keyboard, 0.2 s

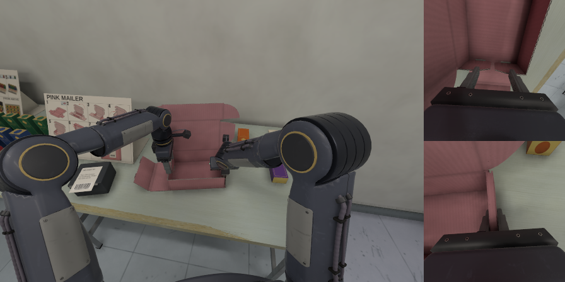R 47 584 493, -2 87 50, 100 -1 6, 12. L -172 529 467, 1 100 0, 7 0 -100, 67. Base. Camera 611, 0 66 75, 100 0 0

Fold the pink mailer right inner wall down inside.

R> f5 x3
